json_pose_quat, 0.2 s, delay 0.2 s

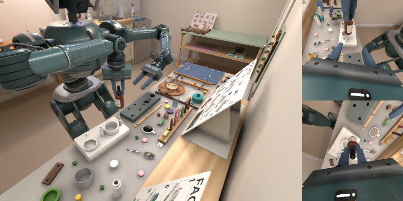R 339 -54 227, 0 -1 -100, 75 66 -1, 22. L 348 79 206, -21 -85 -49, -95 29 -8, 60. Base. Camera 770 -457 605, -44 68 -59, 82 57 4
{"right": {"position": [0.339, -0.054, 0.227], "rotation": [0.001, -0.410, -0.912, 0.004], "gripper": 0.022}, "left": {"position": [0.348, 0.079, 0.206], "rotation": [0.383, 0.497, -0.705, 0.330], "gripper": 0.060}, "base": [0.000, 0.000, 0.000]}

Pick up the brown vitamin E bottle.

{"right": {"position": [0.324, -0.002, 0.228], "rotation": [0.002, -0.459, -0.889, 0.001], "gripper": 0.000}, "left": {"position": [0.347, 0.075, 0.205], "rotation": [0.403, 0.518, -0.685, 0.317]}}
